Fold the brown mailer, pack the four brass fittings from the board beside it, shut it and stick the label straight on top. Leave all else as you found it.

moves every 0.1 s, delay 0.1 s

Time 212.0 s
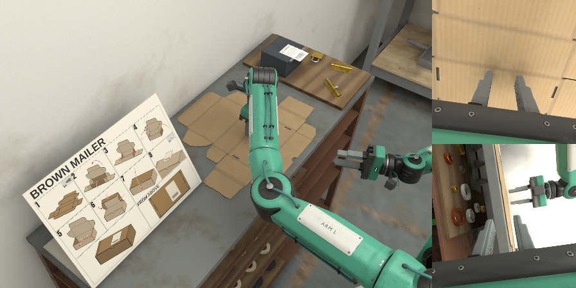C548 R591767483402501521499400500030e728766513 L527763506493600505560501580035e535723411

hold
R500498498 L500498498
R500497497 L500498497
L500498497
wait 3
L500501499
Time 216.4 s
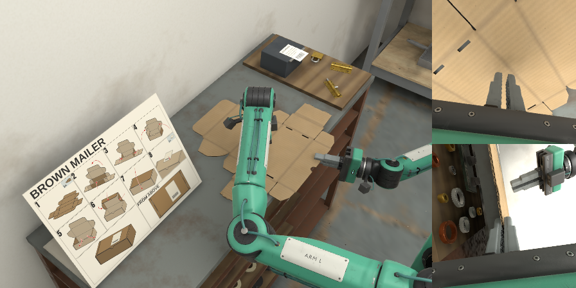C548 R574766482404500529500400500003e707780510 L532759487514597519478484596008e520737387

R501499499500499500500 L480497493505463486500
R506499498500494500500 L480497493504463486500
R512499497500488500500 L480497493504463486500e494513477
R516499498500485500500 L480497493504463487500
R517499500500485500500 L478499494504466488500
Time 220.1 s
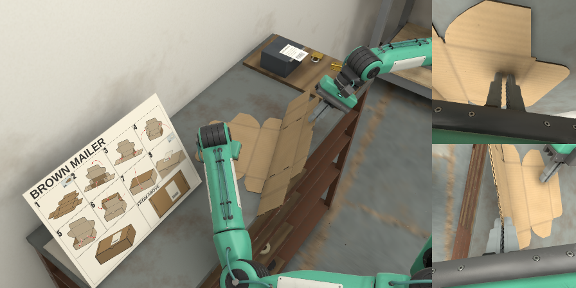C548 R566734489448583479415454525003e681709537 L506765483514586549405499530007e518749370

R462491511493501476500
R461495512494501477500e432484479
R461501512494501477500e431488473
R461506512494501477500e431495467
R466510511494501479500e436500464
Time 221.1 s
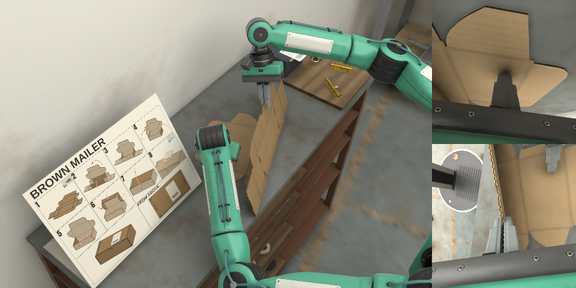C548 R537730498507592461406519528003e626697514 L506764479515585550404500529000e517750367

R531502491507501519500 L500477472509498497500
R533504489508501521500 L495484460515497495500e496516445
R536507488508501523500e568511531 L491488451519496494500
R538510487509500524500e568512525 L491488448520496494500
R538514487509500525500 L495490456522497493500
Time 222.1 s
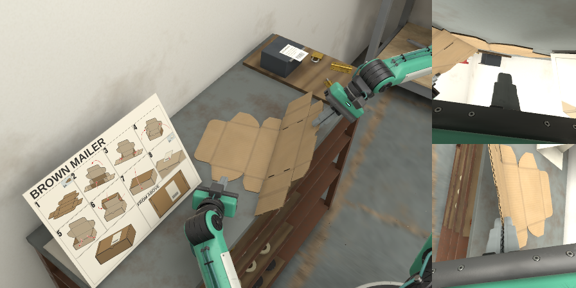C548 R572740487429569486430432522003e690712538 L506753449524527593403500525000e528773321

R520526492508500524500 L500500500504500499500
R516525493507499522500
R513523495507499520500 L501500500
R511521496507500518500
R509520496506500518500
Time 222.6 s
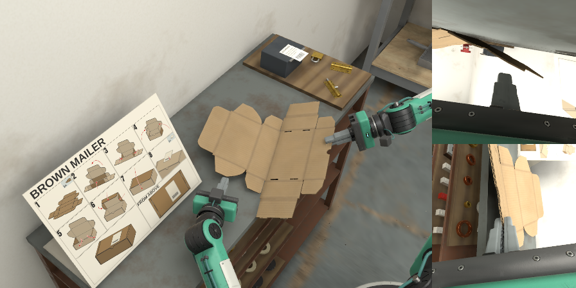C548 R581753484406535493465407511003e713730533 L506753448525520595403500526000e533778320

R506520497506500517500e517534485
R504520499506500516500e513531485
R503518498505500515500e512536482
R503517498505500514500
R503512499504500509500
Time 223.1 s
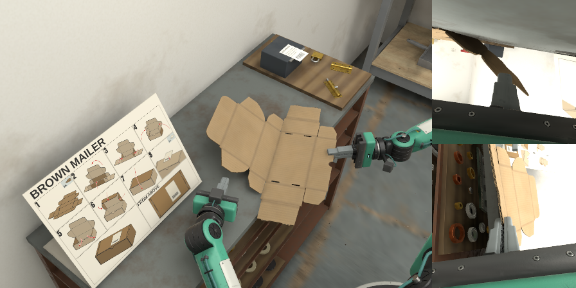C548 R584765483400504495496400501003e724754522 L506753448525520595403500526000e533778320

hold
hold
hold
L499500511500499500500
L499501524500498500500
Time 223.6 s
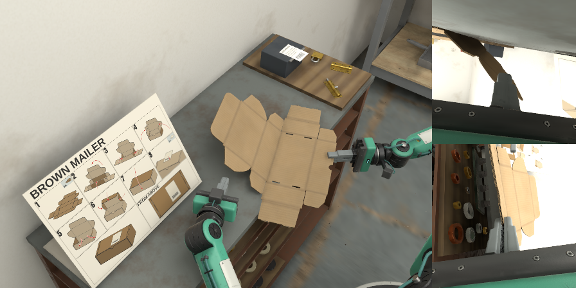C548 R584766483400501495499400500003e725756520 L506753449525520595403500526000e533778320

L503500530
L508499530
L511498530
L514498527
L524497514500503501500
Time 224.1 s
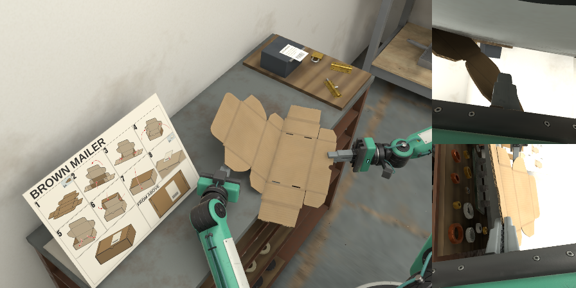C548 R584766483400501495499400500003e725756520 L509753467524520595403500524000e530779336

L535496499499506501500
L539496492499508500500
L539497491499510500500
L539501490498513501500
L539503489497516502500
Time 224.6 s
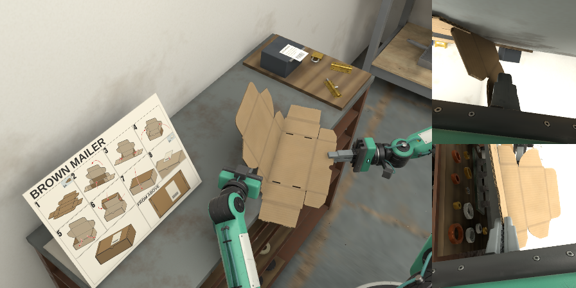C548 R584766483400501494499400500003e726756520 L529753465539523589408500540000e531780335

L539502490493515504500
L538501492489513506500
L535504494486508509500
L530508496485504510500
L522514497489502508500
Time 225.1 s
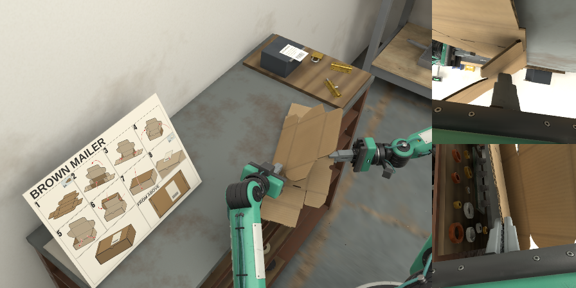C548 R585767483400501494499400500003e726756520 L546755462550543575417499556000e527774337

L516519498493501505500
L511515500
L506509501499501499500
L492499503507500493500
L475490505515498488500
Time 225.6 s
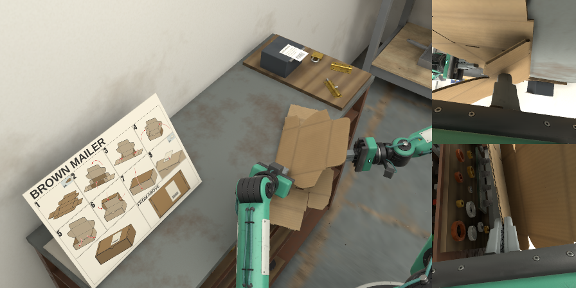C548 R586767484400503494497400499003e727755520 L549757461548550572417498556000e525771338

L460492503514491490500
L454500498507485495540
L454509493500481500540
L457515490495481503540
L463515487491487504535
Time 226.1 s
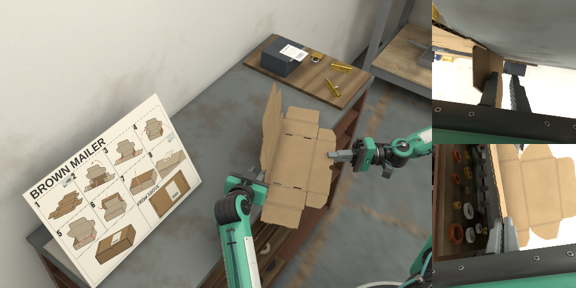C548 R584766483400501494499400500003e725756520 L525759459531536588406500533040e529775328

L472513486490495503500
L484507491494499502500
L495501496
hold
hold
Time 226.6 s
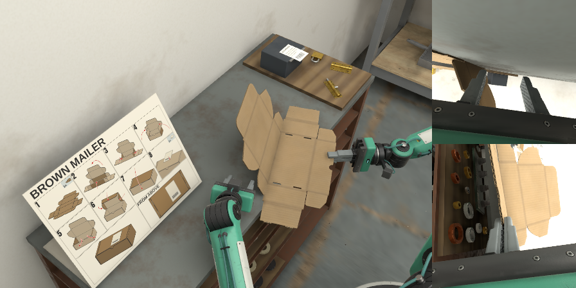C548 R584766483400501495499400500003e725756520 L518762455526545586404500529054e527772325

hold
R500496500498500493500
R499494500496500486500e488468520
R499494500495500482500e486465520
R500495500495500480500e485467518
R500495501494500479500e483467517
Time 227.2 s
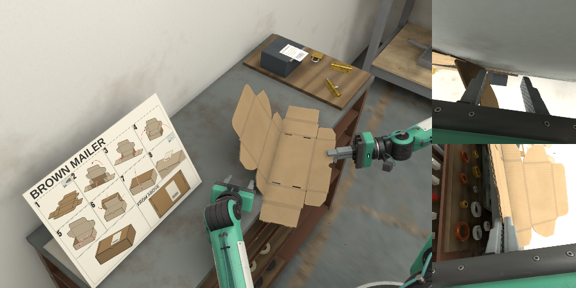C548 R584764483402520495480402506003e720743528 L518762455525545586404500529054e527772325

R499495500494500478500e478468516
R498495500494500476500
R497495500493500473500
R496494501492500470500
R494494501492501468500
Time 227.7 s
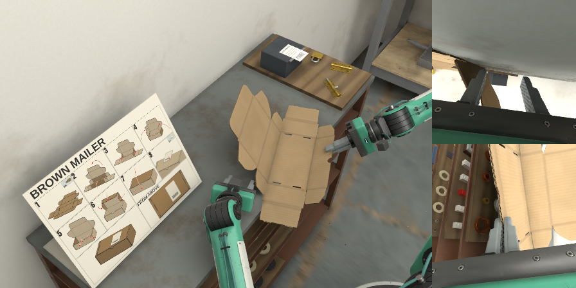C548 R582761484416553490446417515003e710729534 L518762455525545586404500529054e527772325

R493494502491501466500 L502500499
R492495502491500465500 L512499494500499500500
R491496502491500465500 L523499489500498500500
R491499501491501466500 L528499489500498500500
R491501502491501466500 L528499492
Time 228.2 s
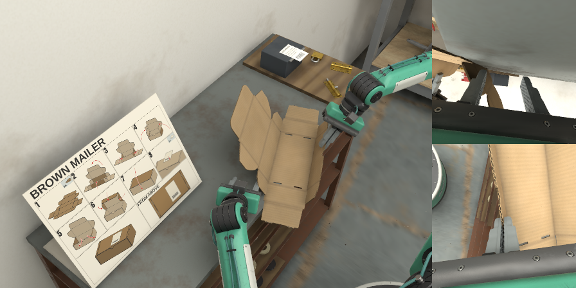C548 R578757485466591476407471525003e678714537 L524763453524545586404500527054e529772320

R490503502491501466500 L528498497501500500500
R490504502492501469500e443494488 L526499502e502504500
R493504501495501481500 L522499510503500499500e503508510
L517497518504500499500e505512518
L513496523505501499500
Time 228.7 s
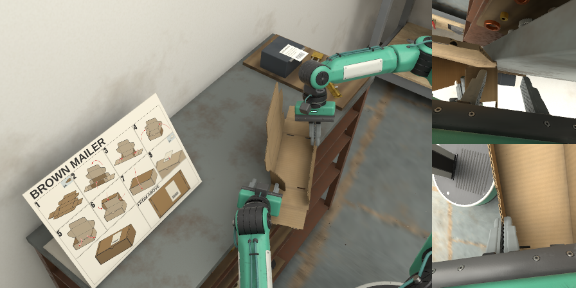C548 R573756486511593464405521524003e657710533 L536762453523543587403500526054e530775320

L509496524505501499460
L505498516503500499460
L501499506501500499465
L501499501500500500500
L499498501
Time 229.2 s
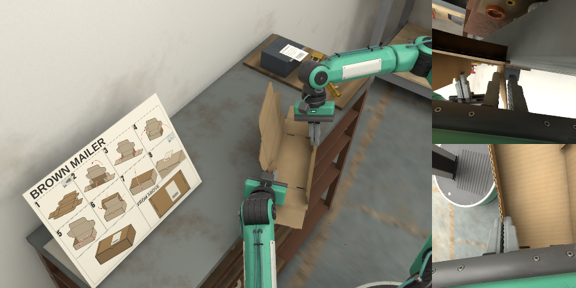C548 R573756486510593464405520525003e657710533 L540761463525537589404501527006e532779329

L499498501
hold
R502503499500499498500
L499498499500499501512
L499497495
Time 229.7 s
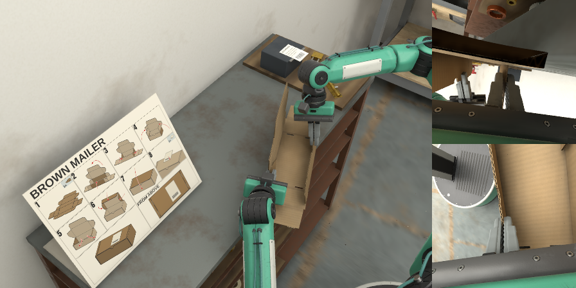C548 R573756486510593464405520526003e657710533 L540761463525537589404500527006e532779329

L499495489
L495490476500499500500
R499503498501502500500 L491485464
R489503495502507502500 L491480455497500501500
R478502492503511505500 L491477451493501502528
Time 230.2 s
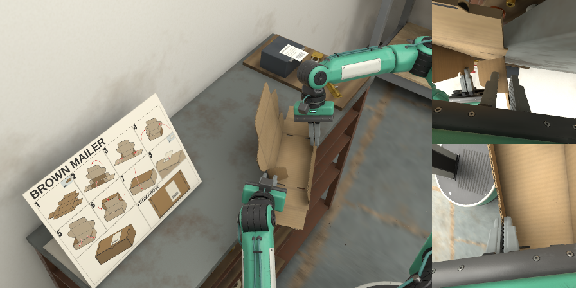C548 R573756486511593464405521525003e656710533 L537757453524537590403500526018e531776320

R472502491503513506500 L488476455490504504500
R471502491504514506500 L483478462488508505500
R471503491504514505500 L474481474485515507500
R470504490504514505500e482498493 L468483485482521509500
R469505491505514505500e481494492 L475486492481521510500
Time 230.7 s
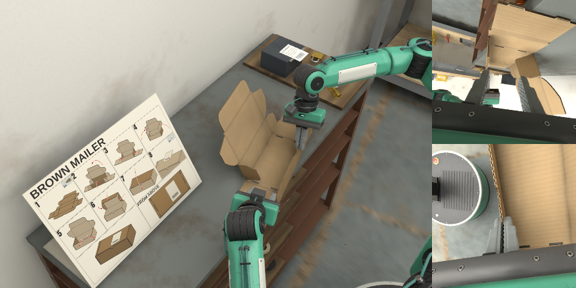C548 R560756481494594467411510545003e650710530 L529746432530556577407498537046e524758307

R471506491505513505500 L489492497480518511500
R482506493503508503500 L514502504480511512500
R493506498502504501500 L532509510483505512500
R499506500 L526508508490501509500
L510502503496500504500
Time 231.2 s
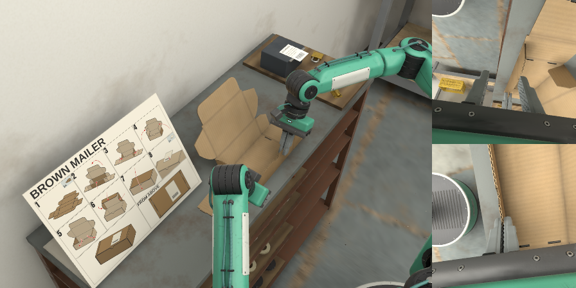C548 R548756477483595473419502559003e644708527 L530745432531585542420500561046e513747330

hold
hold
hold
hold
L501499501
L501500501
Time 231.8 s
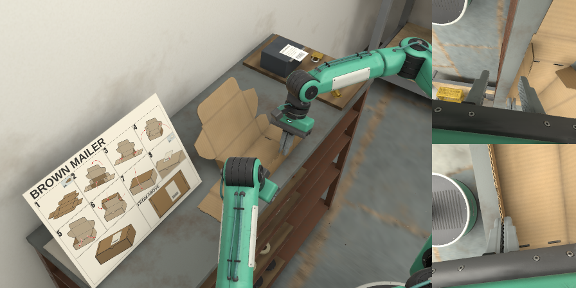C548 R548756477482595473419502559003e644708527 L531746432530586540420499560046e513746331

L501500501
hold
hold
L507522501500499500500
L511542504500498500500
L501536509500498499500
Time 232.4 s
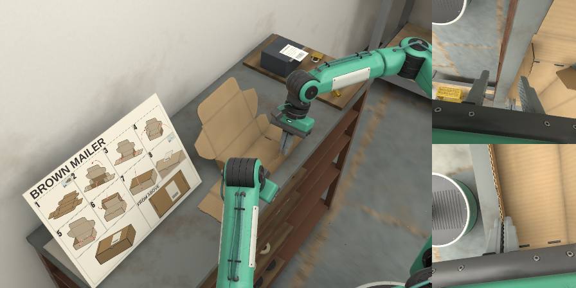C548 R549756477482595473419502559003e644708527 L533752433530586541420500560046e515751329

L487517514
L480505519
L481501523500500501500
L489500526
L499499526
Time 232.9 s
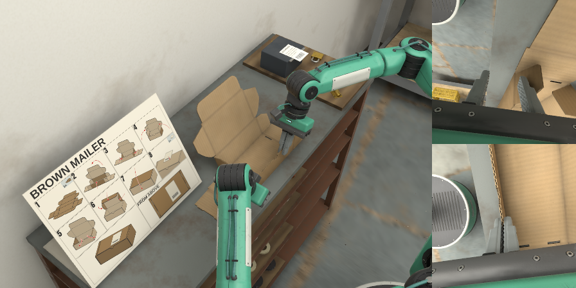C548 R548756477481595474421501561003e644708527 L525760442530586541419500559045e514752338

L512499524
L520499520500499500461
L516498512
L508499504
L504500500
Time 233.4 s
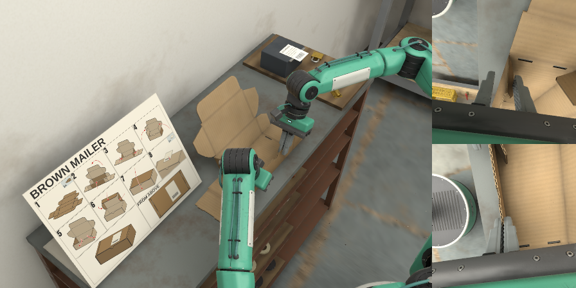C548 R548756477482595474420501560003e644708527 L530759452529587541418500558009e515753346

L505500499
L504500500500501500500
L504500500500501500497
hold
L503499500500501499510
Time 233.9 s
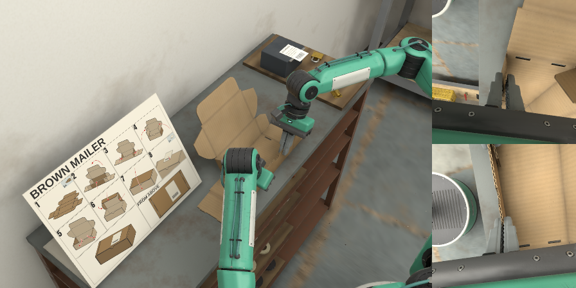C548 R549756477483595474419502559003e644708527 L530759452528587541418499557006e515753346

L501496499500502499500
L496490496500503500524
L488474490498509502500
L482462485496517506500
L482470493496526514500
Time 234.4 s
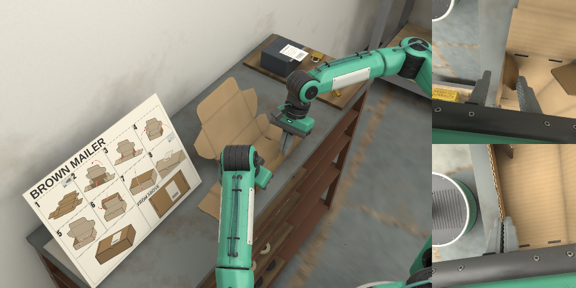C548 R549756477483595474419502559003e644708527 L528754450530587538422499563040e513750347

L485487504497532520500e492463522
L487496511498535523500e492458518
L486497512498536525500e494459515
L487498512499536525500e498470517
L487498512499536525500e500480514
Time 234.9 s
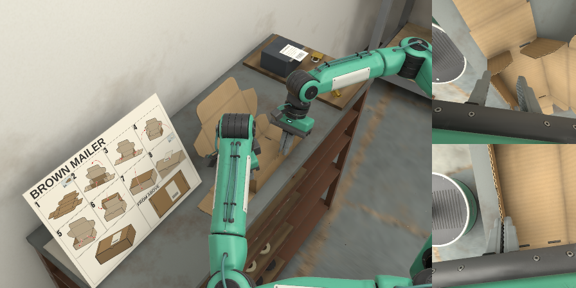C548 R549756477483595474420502559003e644708527 L520746451512597519473485595040e509729356

L486498511499536525500
L487498512499535525500
L487500512499533523500
L488504511498529520500
L488514509499518513500
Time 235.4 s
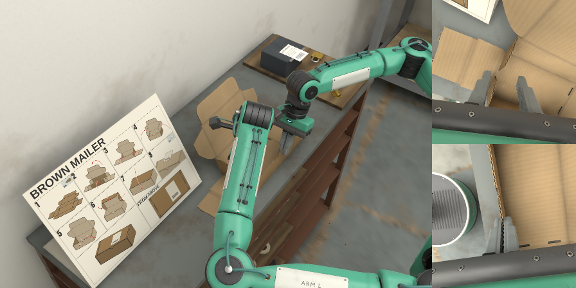C548 R549756477483595474420502559003e644708527 L512746458479596518543492590040e509721361

L490524508500508506500
L490530507
L492529506500501500460e501510500
L495517504e501506501
L498505501e501504502
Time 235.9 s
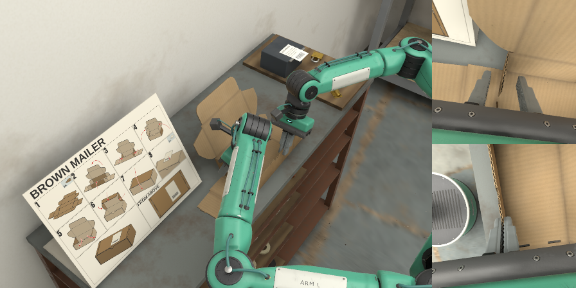C548 R549756477483595474419502559003e644708527 L506759463471593521559500581021e509726361

Le500500500
hold
hold
hold
hold
L502500499501500501500
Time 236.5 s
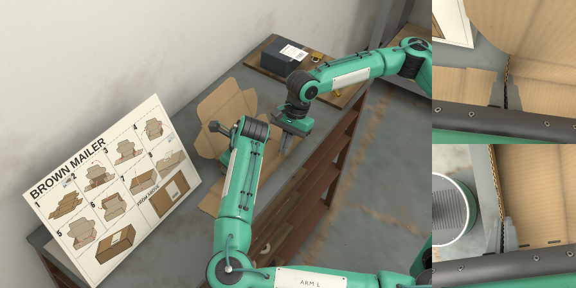C548 R549756477483595474420502559003e644708527 L505759463470593521559500581002e509725361

L503500498505500507500
L504501497510500512500
R500506499 L505502497511500514500
L505502497510500514500
L504503497510500513500
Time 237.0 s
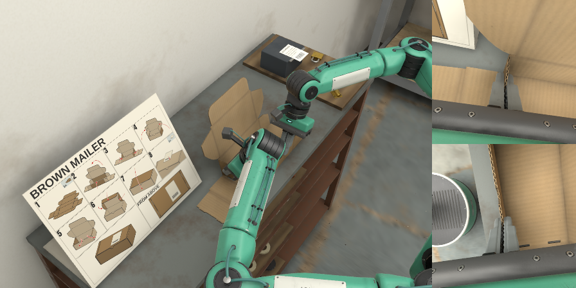C548 R548756477482595474420501560003e644708527 L507760462453582533558500581002e509728356

L504504497509500512500
L504505497508500511500
L504505497508500510500
L503504498504501506500
hold
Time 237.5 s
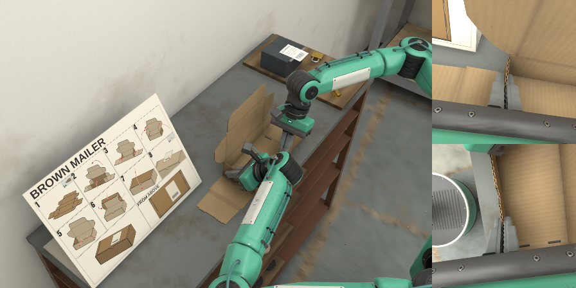C548 R549756477482595474420501559003e644708527 L508761461436563545558500581002e509733350

hold
R500500500500500500500
hold
hold
hold
R501499500
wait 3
R501499500500500500516
